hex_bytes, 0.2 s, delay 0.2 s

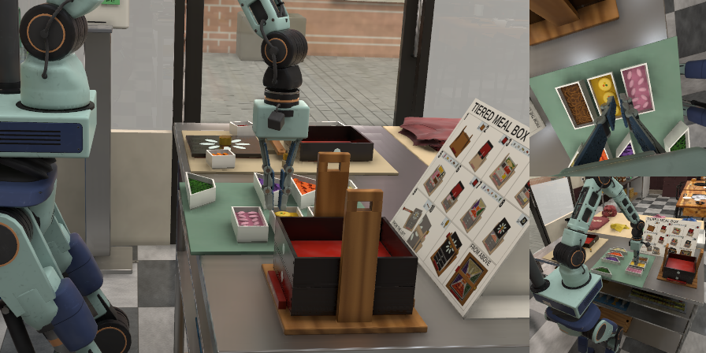R 47 502 1574, 0 100 0, -99 0 -14, 11. Base. Camera 578, 1 28 96, 100 -5 0

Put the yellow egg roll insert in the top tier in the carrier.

80C80688C800800800EB9800800800
